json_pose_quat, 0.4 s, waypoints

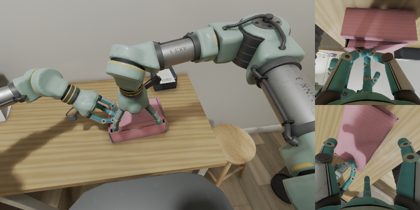R 458 16 936, 26 2 -97, -96 -7 -26, 142, tips 0 -82 147, 71 41 147, -71 39 147. L 493 94 899, -1 -70 -72, 81 42 -42, 0, tips 0 4 145, 5 -5 145, -6 -4 146. Base. Head -8 46. Camera 106 -10 1343, 68 -10 -72, -14 -99 0
{"right": {"position": [0.458, 0.016, 0.936], "rotation": [0.095, -0.724, 0.677, -0.090], "gripper": 0.142, "thumb": [0.000, -0.082, 0.147], "index": [0.071, 0.041, 0.147], "middle": [-0.071, 0.039, 0.147]}, "left": {"position": [0.493, 0.094, 0.899], "rotation": [0.167, 0.422, 0.825, -0.338], "gripper": 0.000, "thumb": [0.000, 0.004, 0.145], "index": [0.005, -0.005, 0.145], "middle": [-0.006, -0.004, 0.146]}, "base": [0.000, 0.000, 0.000], "head": [-0.137, 0.804]}

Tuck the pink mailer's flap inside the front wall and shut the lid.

{"right": {"position": [0.451, 0.019, 0.961], "rotation": [0.049, -0.729, 0.681, -0.048], "middle": [-0.071, 0.040, 0.147]}, "left": {"position": [0.489, 0.093, 0.883], "rotation": [0.194, 0.434, 0.819, -0.322], "gripper": 0.034, "thumb": [0.000, -0.021, 0.128], "index": [-0.024, 0.013, 0.119], "middle": [0.024, 0.014, 0.118]}}
